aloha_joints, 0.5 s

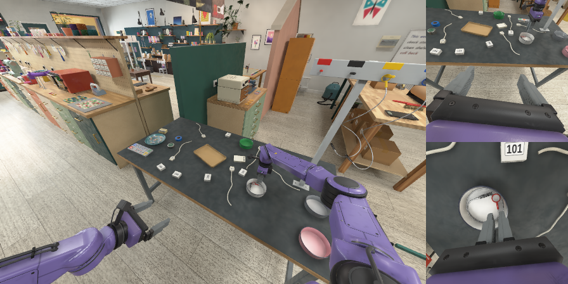R joints 68 58 97 63 59 89 -64, 558 -480 71, -1 0 -100, 68 -74 -1, 12. L joints 121 60 38 135 9 16 68, 452 76 230, 49 -69 -53, -84 -53 -9, 94. Torso joints 781. Base. Camera 133 -30 753, 76 -27 -59, -34 -94 0
[2.107, 1.040, 0.666, 2.355, 0.156, 0.281, 1.185, 1.00, 1.189, 1.011, 1.690, 1.092, 1.028, 1.553, -1.119, 0.13, 0.781, 0.000, 0.000, 0.000]

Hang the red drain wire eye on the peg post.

[2.106, 1.039, 0.667, 2.354, 0.157, 0.281, 1.186, 1.00, 1.147, 0.976, 1.696, 1.028, 1.059, 1.486, -1.134, 0.13, 0.781, 0.000, 0.000, 0.000]
